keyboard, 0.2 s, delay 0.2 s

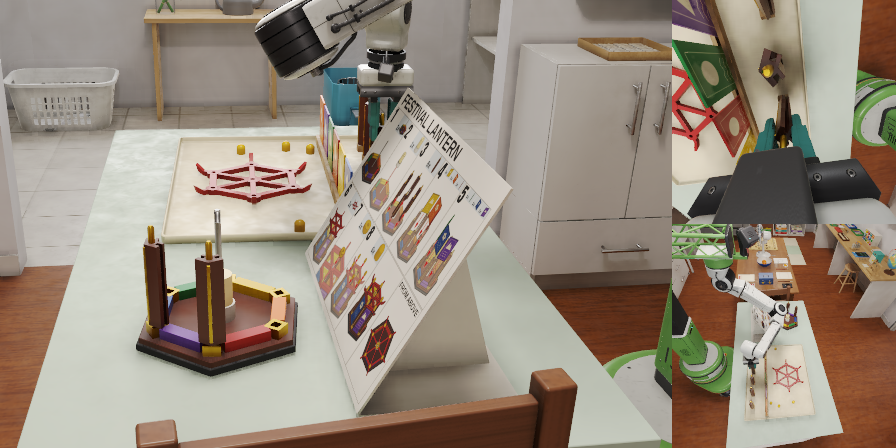R 96 445 1473, 0 100 0, 99 0 13, 23. Base. Camera 557, 1 39 92, 100 -2 0

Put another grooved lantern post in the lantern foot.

> r13 x23
